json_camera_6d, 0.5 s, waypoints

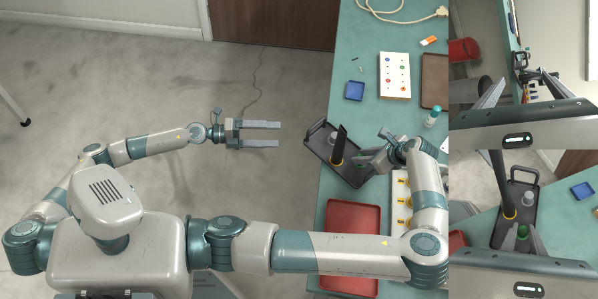R 429 22 1431, -32 5 95, 73 -62 28, 29. L 168 -47 1479, 100 2 -6, -4 -49 -87, 103. Camera 2213, -8 -49 -87
{"right": {"position": [0.429, 0.022, 1.431], "rotation": [-0.604, -0.781, -0.159, 0.730, -0.623, 0.281], "gripper": 0.029}, "left": {"position": [0.168, -0.047, 1.479], "rotation": [0.049, -0.871, 0.489, -0.043, -0.491, -0.870], "gripper": 0.103}}

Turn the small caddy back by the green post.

{"right": {"position": [0.428, 0.045, 1.417], "rotation": [-0.332, -0.938, -0.100, 0.933, -0.342, 0.110], "gripper": 0.020}, "left": {"position": [0.104, -0.058, 1.466], "rotation": [0.058, -0.870, 0.489, -0.047, -0.492, -0.869], "gripper": 0.103}}
